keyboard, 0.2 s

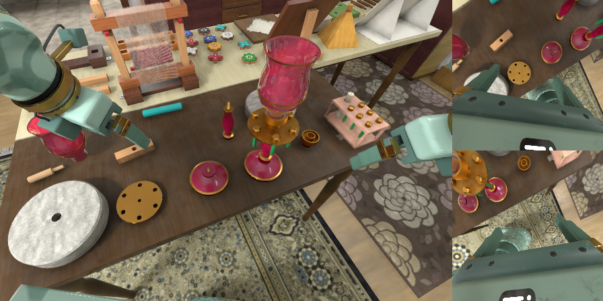R 275 297 206, -5 94 33, 99 0 14, 110. L -201 297 262, 13 94 30, 93 -1 -37, 110. Base. Camera 552, 0 80 60, 100 0 0

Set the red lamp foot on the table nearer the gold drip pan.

R> f17 L> f17
